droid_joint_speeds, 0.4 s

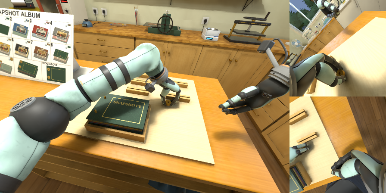R joints 71 117 -37 117 -66 95 -88, 422 -279 125, 3 91 -41, -2 -41 -91, 0, tips 13 34 104, 20 41 105, 6 41 105. L joints 109 13 -56 56 120 -84 -5, 556 -183 23, 0 0 -100, 5 100 0, 15, tips 13 -25 104, 20 -51 105, 5 -53 105. Torso joints 111. Base. Head -10 23. Camera 253 -19 336, 73 -16 -66, -17 -98 5

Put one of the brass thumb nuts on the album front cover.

[0.00, 0.00, 0.00, 0.00, 0.00, 0.00, 0.00, 1.00, 0.000, 0.000, 0.000, 0.000, 0.000, 0.000, 0.000, 0.000, 0.000, 0.04, 0.03, 0.00, 0.04, 0.00, -0.01, 0.11, 1.00, 0.000, 0.000, 0.000, 0.000, 0.000, 0.000, 0.000, 0.000, 0.000, 0.000, 0.000, 0.000, 0.000, 0.00, 0.00]
